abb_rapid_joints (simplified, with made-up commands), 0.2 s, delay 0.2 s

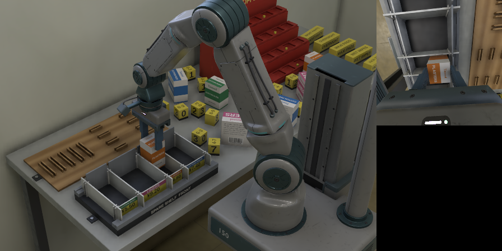R joints 58 20 -27 123 14 40 -95, 119 -400 116, 0 0 -100, -1 -100 0, 49. Torso joints 544. Base. Camera 965 611 1115, -57 -58 -58, -72 70 0
MoveAbsJ [58.1,19.7,-27.3,123.0,14.3,40.0,-94.6], v10, fine, tool0;
g_MoveTo 49.2;
Set_torso [544.3];
Set_base [0.0,0.0,0.0];

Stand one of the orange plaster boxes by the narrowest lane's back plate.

MoveAbsJ [59.0,21.4,-26.5,123.5,15.7,37.9,-95.7], v40, fine, tool0;
g_MoveTo 46.6;
